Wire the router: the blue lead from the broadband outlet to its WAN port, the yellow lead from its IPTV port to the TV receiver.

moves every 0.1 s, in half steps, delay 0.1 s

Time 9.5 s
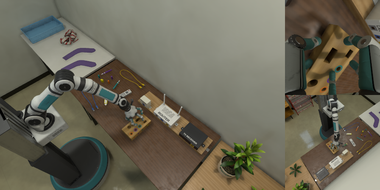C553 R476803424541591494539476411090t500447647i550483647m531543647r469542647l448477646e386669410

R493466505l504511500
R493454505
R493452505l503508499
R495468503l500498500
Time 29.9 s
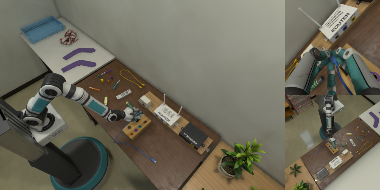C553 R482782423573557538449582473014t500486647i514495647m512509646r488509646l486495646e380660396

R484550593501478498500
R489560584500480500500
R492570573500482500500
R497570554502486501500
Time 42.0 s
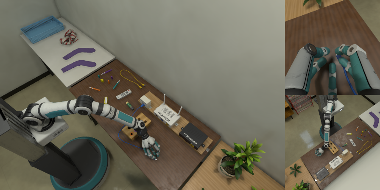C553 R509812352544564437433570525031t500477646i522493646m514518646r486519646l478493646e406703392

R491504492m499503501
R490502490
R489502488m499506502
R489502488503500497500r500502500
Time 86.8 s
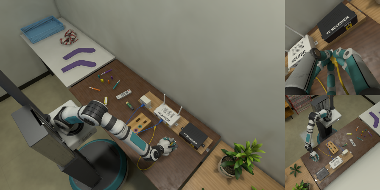C553 R538781360561562550453579461016t500486647i513495646m512512647r487511647l486495646e435669357

R511418426506522489500
R511418426506522489500m480499493r522498491
R509420425505522491500m479499492r523498491
R509420425503522490500m478499492r524498490
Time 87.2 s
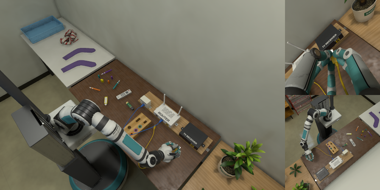C553 R542763344572555542452583472017t500486647i513495646m512512648r488512647l486495646e428663355

R508418427504520488500m477499492
R505418427506520487500m477498491r524497490
R503418427504520485500m476498491r525497489
R500418428503518487500m475497490
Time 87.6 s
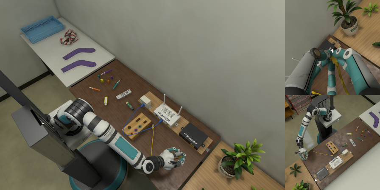C553 R544746327582547532456588483017t500486647i513495646m512513648r488512647l486495646e422658353

R500416428503518487500r526496488
R498418429503518487500m474497489r527496488
R496416429503518484500
R490414433503516484500m473496488r528496487
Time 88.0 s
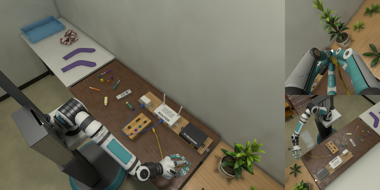C553 R544728311590539521463592491017t500486647i513495646m512513648r488512648l486495646e416655352

R481412441501516486500m472496488
R469424459502514488500m472496487r529495486
R451472506500506497500m471495487
R441522547499500504500m471495486r530495486
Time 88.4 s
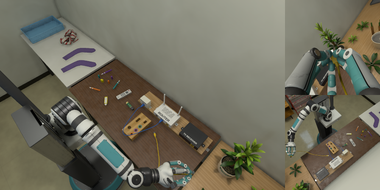C553 R541711298595529511471596496017t500486647i513495646m512513648r488513648l486495646e410652352

R447554568499496507500m470495486r530495485
R459568575498492509500m470495485r531494485
R471574577498490509500m469494485r531494484
R478570580498488509500m469494484r532494484
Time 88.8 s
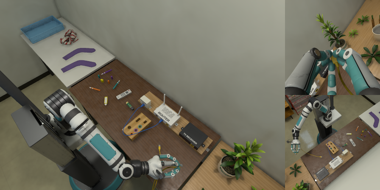C553 R530720311594533513468594494017t500486647i513495646m512513648r488513648l486495646e404647358

R484570585498486509500m468494484r532494483
R490568588498486509500m468494483
R496566590499484507500m467493483r533494482
R502564589498484506500m467493482
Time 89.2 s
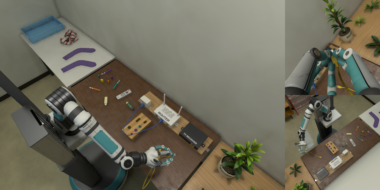C553 R527735328590539521463592490017t500486647i513495646m512513648r488513648l486495646e406646361

R505562589498484506500m466493482r534493482
R506562590498482506500r534493481
R509560590498482506500m466493481r535493481
R509560590498482506500m465493481r535493480
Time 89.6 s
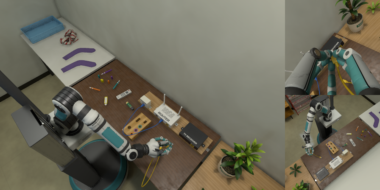C553 R528749348585543531460590484017t500486647i513495646m512512648r488512648l486495646e412649363

R508562589499482504500m465493480r536493480
R506564588499482504500m464493480r536493479
R504568586496482505500
R503570582496484505500m464493479r537493478
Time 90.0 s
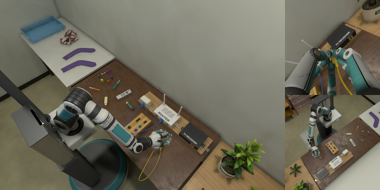C553 R530763367579547541459589477016t500486647i513495646m512512647r488512648l486495646e422654365

R499574577498484506500m463493479
R497578573498484506500r538493478
R493584569495484506500m462493479
R488588565495484506500m462494478r539492477
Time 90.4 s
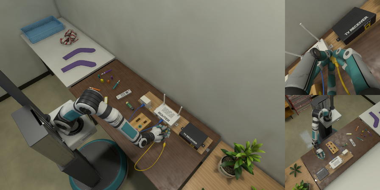C553 R530780385571551549459586470016t500486647i513495646m512511647r488512647l486495646e433662368

R485588560495484506500m462494478
R483586553496486505500
R486572543495488503500
R489552532497492503500r539491476
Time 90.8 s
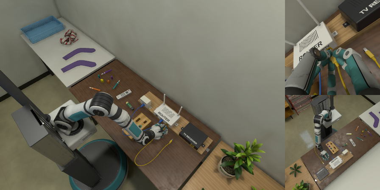C553 R527799398563556555459583462015t500486647i513495647m512510647r488512647l486495646e443673372

R495524516499496502500
hold
Rm462495479
hold
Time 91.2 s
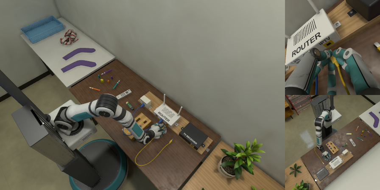C553 R526807402560557556460582459015t500486647i514495647m512509646r489511647l486495646e447678373

R497498500m462495479r539491476
R502500504503504503500r539491475
R509502508506510505500m462495479
R512500510506508505500
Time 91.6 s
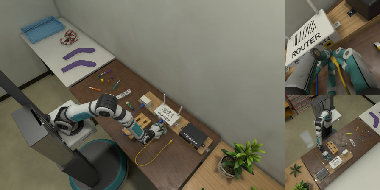C553 R527807403560557556458582461014t500486647i514495647m512509646r489511647l486495646e447678374

R512498510503504503500
R509498508r538491475
R505498507
R502496504
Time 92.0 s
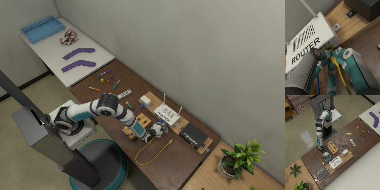C553 R530807405561557555455582464014t500486647i514494647m512508646r489511647l486495646e448679375

R502496504m462496480
R502494504501500498500r538490475
R502492504504500495500m463496480
R500492503505500494500
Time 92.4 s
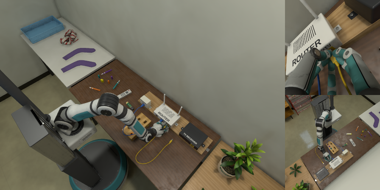C553 R530807406561557555456582465014t500486647i514494647m513508646r489511647l486495646e448680376

R502492501506500492500
R502492504509500489500m463496480
R502492504512500489500
R502494504509500489500m463496480
